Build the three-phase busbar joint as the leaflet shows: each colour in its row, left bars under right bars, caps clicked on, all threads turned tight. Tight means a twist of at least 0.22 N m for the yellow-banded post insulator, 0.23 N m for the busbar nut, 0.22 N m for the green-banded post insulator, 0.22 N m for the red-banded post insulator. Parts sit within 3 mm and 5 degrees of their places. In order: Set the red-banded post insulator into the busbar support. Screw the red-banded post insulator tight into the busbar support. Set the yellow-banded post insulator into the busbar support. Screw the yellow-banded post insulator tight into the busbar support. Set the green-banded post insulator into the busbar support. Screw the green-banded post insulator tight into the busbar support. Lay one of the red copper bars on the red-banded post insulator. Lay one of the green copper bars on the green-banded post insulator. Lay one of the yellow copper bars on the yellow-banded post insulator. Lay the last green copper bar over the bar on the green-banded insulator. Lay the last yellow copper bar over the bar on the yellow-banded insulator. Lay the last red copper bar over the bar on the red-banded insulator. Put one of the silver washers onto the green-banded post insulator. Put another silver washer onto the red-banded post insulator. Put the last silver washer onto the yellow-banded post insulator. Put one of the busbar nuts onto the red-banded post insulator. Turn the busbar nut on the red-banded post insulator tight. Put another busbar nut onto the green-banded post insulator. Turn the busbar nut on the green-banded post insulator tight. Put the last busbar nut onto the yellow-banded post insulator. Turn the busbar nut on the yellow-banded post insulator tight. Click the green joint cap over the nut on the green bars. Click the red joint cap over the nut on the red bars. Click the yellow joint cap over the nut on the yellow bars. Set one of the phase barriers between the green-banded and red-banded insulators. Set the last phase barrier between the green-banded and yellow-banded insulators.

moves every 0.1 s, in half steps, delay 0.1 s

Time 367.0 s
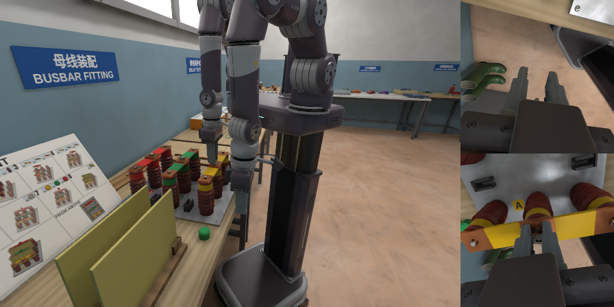C523 R483583431501600499535501594016e487457440 L509594373501600500521500598027e511466376

R506500509500620500500
R509500509500618500500
R509500504500616500500
R509500504500610500500
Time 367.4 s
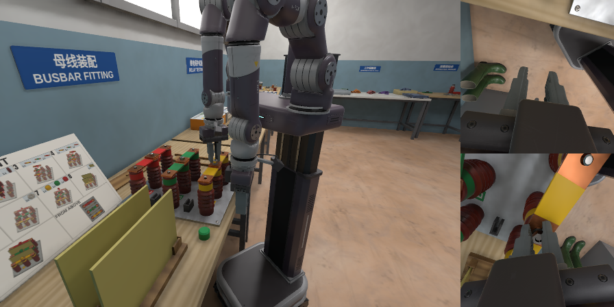C523 R485583432500600498595500531016e488457442 L509594373501600500521500598027e511467376

R506500502500570500500
Re516508539
Re515506538
Re515508541
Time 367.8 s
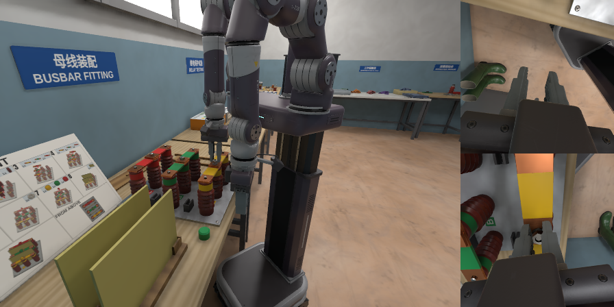C523 R486583432500600498599499489016e489457442 L509594373501600500521500598027e511467376

hold
hold
R500500503499498502510
R500500503499498502509
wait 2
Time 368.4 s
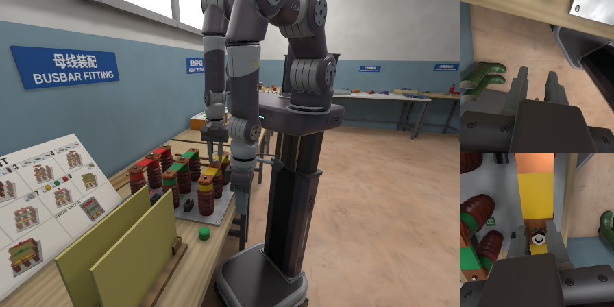C523 R485584432500600498599500489025e489458443 L509594373501600500521499598027e511467376

R502498501500492500500
R497498500500452500500
R494498498500408500500
R494500495500386500500
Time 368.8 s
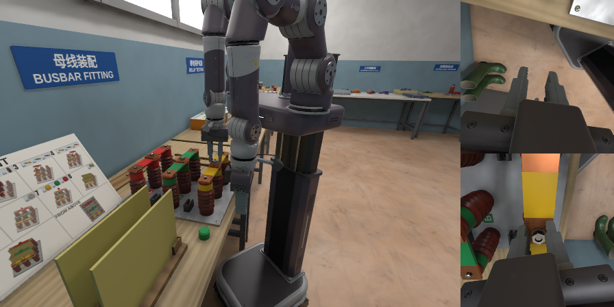C523 R485583432500600498600500504025e489457442 L509594373501600500521500598027e511467376

R495500494500384500500
R496498495499384502500
R499498494499384502500
R502498497499384502500
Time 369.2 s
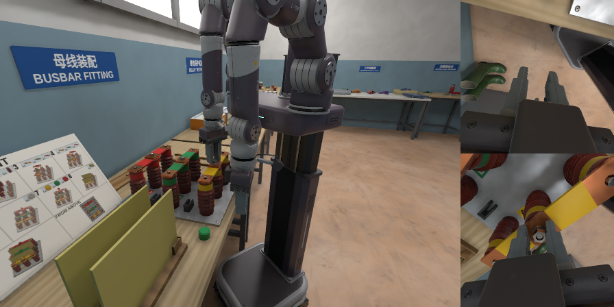C523 R484584431500600498562501579025e488457441 L509594373501600500521500598027e511467376

R504500498500384503500
R504498498500386503500
R506498499502386501500
R504500501502384501500
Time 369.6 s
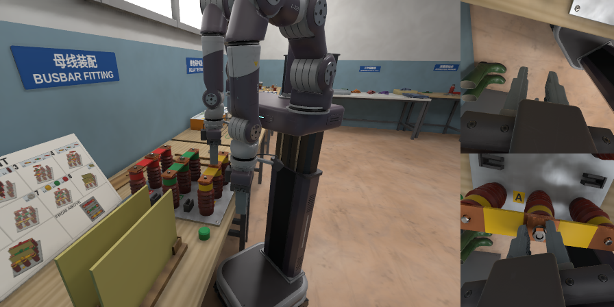C523 R484584430500600498490502599025e489457441 L509594373501600500521500598027e511467376

R503500502499384502500
R503500502499386502500
R503498502500386503500
R502498501500384503500
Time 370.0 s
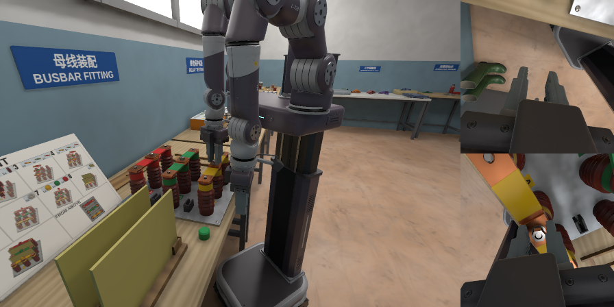C523 R485584430500600498412501547025e489458441 L509594373501600500521499598027e511467376

R500498500502384501500
R502500501502386501500
R503500502499386502500
R503500502498384503500
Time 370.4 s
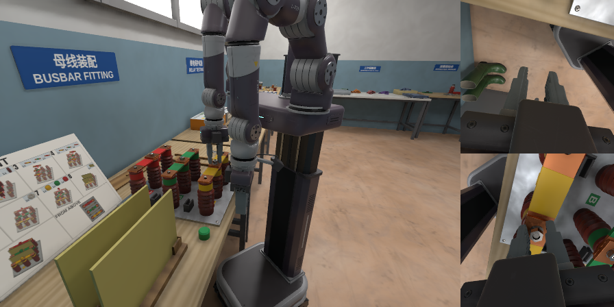C523 R485583430500600499407500463025e489457441 L509594373501600500521500598027e511467376

R500498503498384503500
R499498502500386503500e501502508
R499500502500384503500
R499498502499384502500
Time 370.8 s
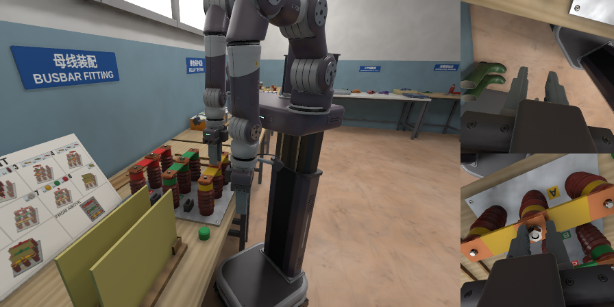C523 R486583430500600498459498409025e491458444 L509594373501600500521500598027e511467376

R500498500499392502484
R500500500500432500500
Re511508540
Re516510546
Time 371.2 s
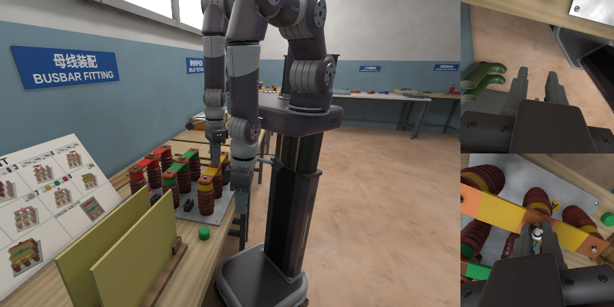C523 R485584431500600499540499408016e489457441 L508594373501600500521500598027e511467377

R500498493497510500500
R500498493497550498500
R500498493497594498500
R500498493497616498500
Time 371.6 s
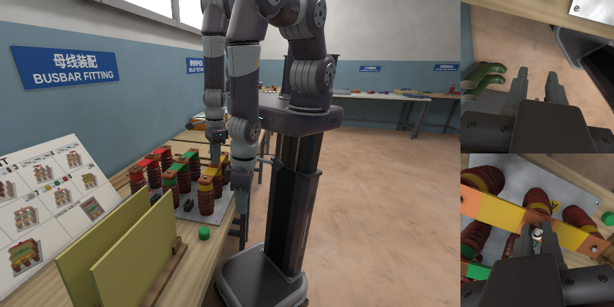C523 R485584431500600499529499404016e489457440 L509594373501600500521500598027e511467377

R500498493497620498500
R500498493497622498500
R500498493497622498500
R499498494497620498500
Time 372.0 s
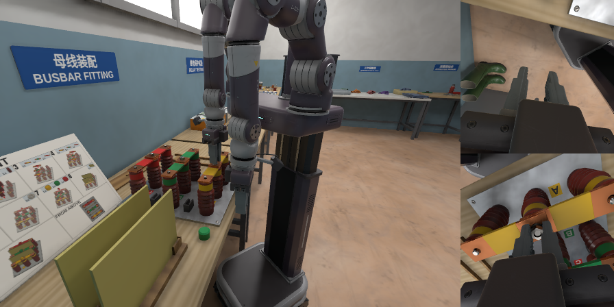C523 R485584431500600500447500415016e489457439 L509594373501600500521500598027e511467377

R499498494497620498500
R499498494497622498500
R498498496498620499500
R498498496498620499500
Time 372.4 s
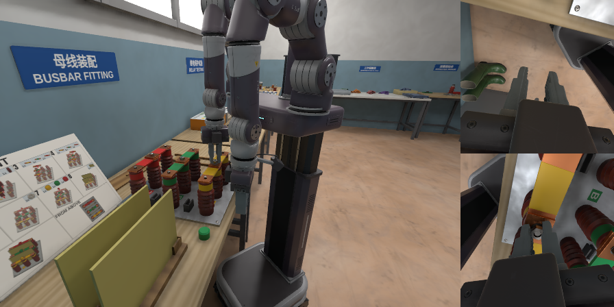C523 R485584431500600499401500487016e489458441 L509594373501600500521500598027e511467376

R498498496498620499500
R498498496497620498500
R500498497497620498500
R500498497498622499500
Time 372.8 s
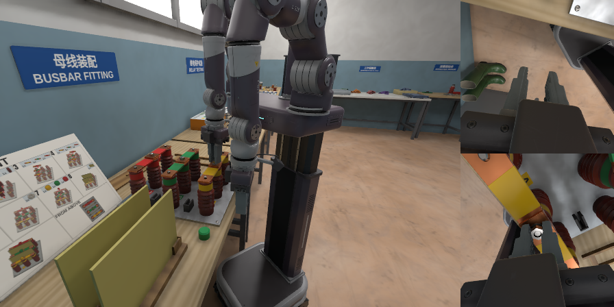C523 R485584431500600499426500567016e489458440 L509594373501600500521500598027e511467376

R498498499498620499500
R498498499497620498500
R498498499498620499500
R500498500498620499500
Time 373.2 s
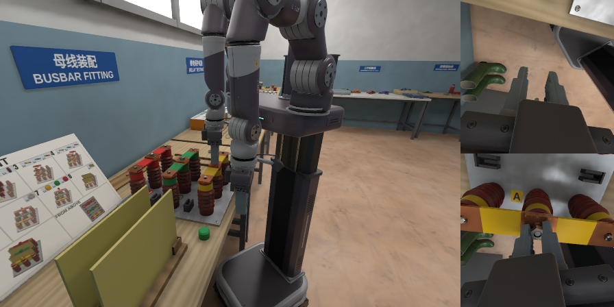C523 R485584431500600499504501600016e489458440 L509594373501600500521500598027e511467376

R500498500497620500500
R500498500498620499500
R500498500498618499500
R500498500497616500500
